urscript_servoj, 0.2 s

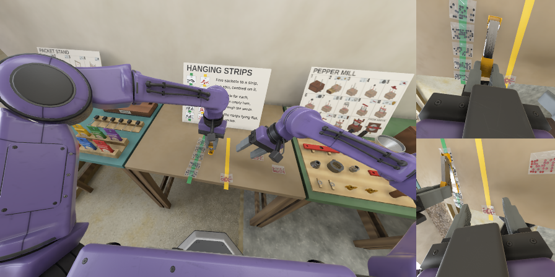R joints 90 64 96 122 -53 -79 82, 444 -121 867, 9 51 -86, -3 -86 -51, 61. L joints 131 7 49 90 -18 -80 67, 477 15 851, -7 2 -100, -20 -98 0, 20. Torso joints 595. Base. Camera 127 5 1307, 64 4 -76, 7 -100 0
servoj([1.5669, 1.1167, 1.6821, 2.1291, -0.9184, -1.3709, 1.4282]) # right
rq_move(88) # right
servoj([2.2820, 0.1188, 0.8571, 1.5658, -0.3156, -1.3914, 1.1614]) # left
rq_move(201) # left
set_torso([0.595])
set_base([0.000, 0.000, 0.0000])

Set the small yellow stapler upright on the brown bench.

servoj([1.7442, 0.9673, 1.5729, 2.0811, -0.7890, -1.8223, 1.5347]) # right
servoj([2.2380, 0.0542, 0.7999, 1.5383, -0.3326, -1.2678, 1.3076]) # left
rq_move(255) # left
set_base([0.000, 0.000, 0.0002])
